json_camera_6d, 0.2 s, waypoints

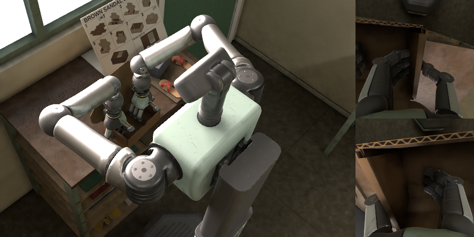R -156 -28 1833, -5 54 84, -63 64 -45, 52, tips 0 -41 145, 23 27 145, 0 29 145, -23 28 145. L -262 65 1718, -9 57 82, -61 62 -49, 15, tips 0 15 143, 23 -18 146, 0 -18 146, -23 -18 146. Base. Camera 2348, 8 -58 -81
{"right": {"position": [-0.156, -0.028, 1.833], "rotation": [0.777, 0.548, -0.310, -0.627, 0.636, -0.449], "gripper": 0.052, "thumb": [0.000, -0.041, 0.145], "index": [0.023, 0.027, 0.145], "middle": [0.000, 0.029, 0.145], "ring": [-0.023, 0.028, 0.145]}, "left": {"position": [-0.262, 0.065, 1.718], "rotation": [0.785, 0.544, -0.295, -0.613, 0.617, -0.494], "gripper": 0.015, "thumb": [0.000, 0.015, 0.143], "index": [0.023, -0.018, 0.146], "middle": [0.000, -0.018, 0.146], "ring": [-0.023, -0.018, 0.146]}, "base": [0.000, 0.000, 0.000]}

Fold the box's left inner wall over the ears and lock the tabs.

{"right": {"position": [-0.154, -0.022, 1.840], "rotation": [0.778, 0.544, -0.314, -0.627, 0.643, -0.439], "gripper": 0.054, "thumb": [0.000, -0.040, 0.145], "index": [0.023, 0.031, 0.147], "middle": [0.000, 0.031, 0.146], "ring": [-0.023, 0.031, 0.146]}, "left": {"position": [-0.265, 0.076, 1.727], "rotation": [0.781, 0.545, -0.305, -0.619, 0.610, -0.495], "gripper": 0.001, "thumb": [0.000, -0.002, 0.135], "index": [0.023, -0.007, 0.143], "middle": [0.000, -0.006, 0.142], "ring": [-0.023, -0.005, 0.142]}, "base": [0.000, 0.000, 0.000]}
